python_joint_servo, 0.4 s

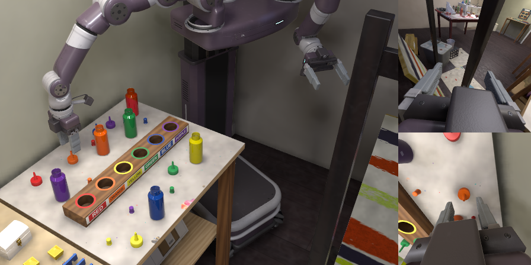R joints 93 74 9 57 0 40 -15, 30 -703 68, 0 0 -100, -98 -20 0, 50. L joints -21 56 31 126 -1 -107 -1, 425 40 210, 89 -37 -26, -38 -92 0, 94. Torso joints 830. Base. Camera 1171 -1065 997, -62 48 -62, 61 79 0
right.servo_j([1.629, 1.298, 0.163, 0.987, -0.005, 0.696, -0.260])
right.gripper.move(0.050)
left.servo_j([-0.372, 0.978, 0.533, 2.193, -0.019, -1.869, -0.009])
left.gripper.move(0.094)
torso.move(0.830)
base.move(0.000, 0.000, 0.000)

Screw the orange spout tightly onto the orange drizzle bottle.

right.servo_j([1.628, 1.323, 0.160, 0.967, -0.006, 0.695, -0.259])
left.servo_j([-0.373, 0.977, 0.533, 2.193, -0.017, -1.869, -0.009])
